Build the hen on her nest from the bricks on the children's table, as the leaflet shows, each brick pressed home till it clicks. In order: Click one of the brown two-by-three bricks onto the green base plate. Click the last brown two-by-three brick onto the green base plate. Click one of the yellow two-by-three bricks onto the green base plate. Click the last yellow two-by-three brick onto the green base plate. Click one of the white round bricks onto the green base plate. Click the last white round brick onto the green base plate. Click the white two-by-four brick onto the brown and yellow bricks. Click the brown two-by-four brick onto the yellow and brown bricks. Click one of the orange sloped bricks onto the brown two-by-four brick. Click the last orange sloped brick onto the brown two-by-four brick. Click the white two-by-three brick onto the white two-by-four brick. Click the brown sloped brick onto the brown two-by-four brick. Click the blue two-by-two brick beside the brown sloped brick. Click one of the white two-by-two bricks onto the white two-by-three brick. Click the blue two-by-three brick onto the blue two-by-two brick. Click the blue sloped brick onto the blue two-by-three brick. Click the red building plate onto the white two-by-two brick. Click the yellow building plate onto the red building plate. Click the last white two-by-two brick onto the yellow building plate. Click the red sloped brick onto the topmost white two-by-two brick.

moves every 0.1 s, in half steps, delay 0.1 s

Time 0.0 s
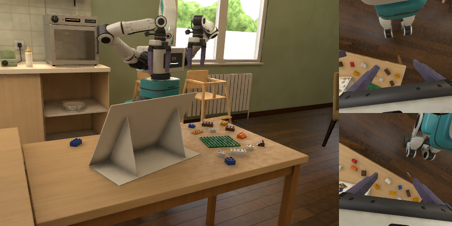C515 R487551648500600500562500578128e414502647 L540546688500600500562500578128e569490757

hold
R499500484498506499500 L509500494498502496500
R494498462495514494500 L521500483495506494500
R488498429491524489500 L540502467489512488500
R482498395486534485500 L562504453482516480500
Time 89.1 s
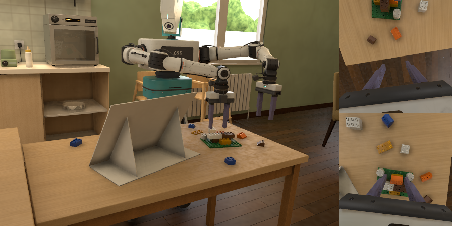C515 R559604590500600500597500526063e485527581 L623598607500600500441500581072e626515680

R428476572 L459516486500422500500
R425482577e455472481 L460514487500422500500
R425482577e461476486 L459514486500422500500
R429482575e471486490 L460514487498420499500
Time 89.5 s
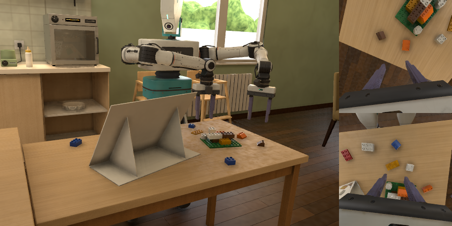C515 R543600607501600499597500526063e475522576 L614601604500600500405500533072e624516675

R432482570e476484493 L460516487500420500500
R441488561 L460516487499422502500
R452490549 L460516487500422500500e487494476
R467492533 L460514487500422500500e485490475
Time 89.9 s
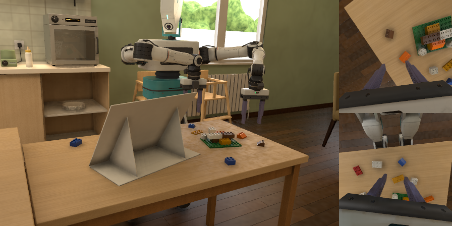C515 R530596620501600500597500526063e470518575 L605605601500600500404500472072e622515670

R481496521 L460514487500426500500
R490498510 L466516489500436500500
R498500503 L474516492500448500500
L483516496500464500500
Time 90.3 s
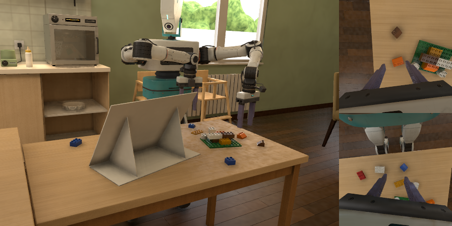C515 R527596623500600500597500526063e470518575 L597608598500600501429501430072e619515665

L491518496499480502500
L497512498
hold
hold
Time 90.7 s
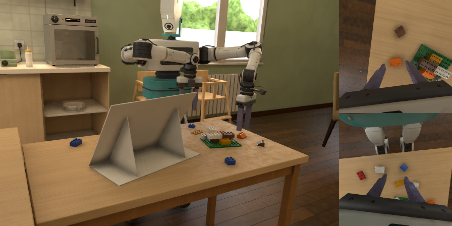C515 R527596623500600500597500526063e470518575 L596611598499600500435500424072e618516664

hold
hold
hold
R501500503
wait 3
L500514500
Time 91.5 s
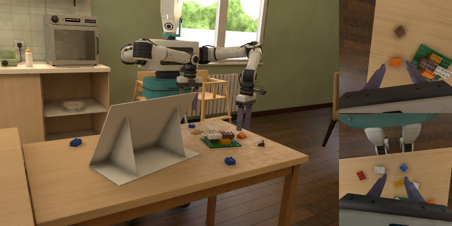C515 R527596623500600500597500526063e471518575 L596611598499600500435500424072e618516664

L500528500
L500536500
L500538500499498497500
L500530500
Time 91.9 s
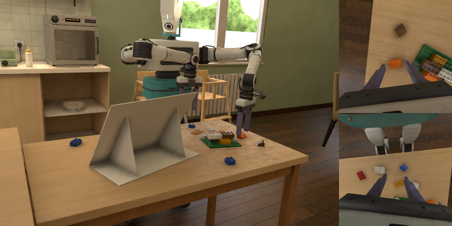C515 R527596623500600500597500526063e471518575 L596618598500600500436500423072e618519663

L500518500500500500460
L500508500500500500460
L500502500500500500460
hold
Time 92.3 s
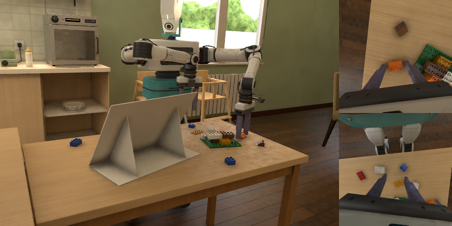C515 R527596623500600500597500526063e471518575 L596620598500600500436500423055e618521662

L500500500500500500460
L500500500500500500490
L500496500500500500490
L500480500500500500490
L497460498500502500500
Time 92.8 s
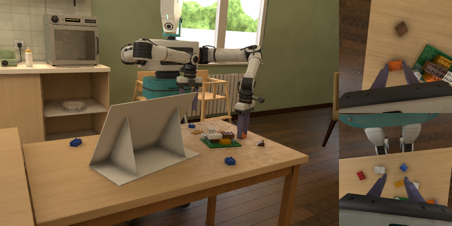C515 R527596623500600500597500526063e470518575 L596620598500600500436500423046e618520662

L484438484500510500500
L468426466500520500500
L447444444500534500500e459478450
L431472428500544500500e443494431
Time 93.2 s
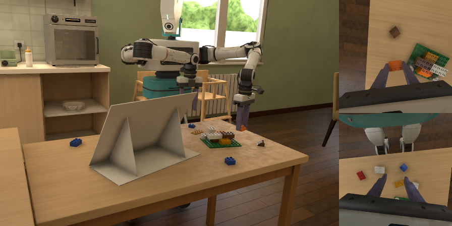C515 R527596623500600500597500526063e471518575 L591606592500600500428500431046e613514657

L425490422500548500500
L429498424500548500500
L439502434497540501500
L451508447497530501500
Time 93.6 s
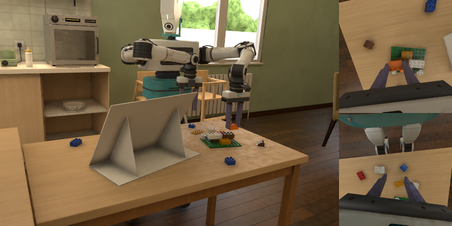C515 R527596623500600500597500526063e471518575 L575604576500600501408500461046e598518642

L471512465498520499500
L485514483498510499500
L495510494
hold
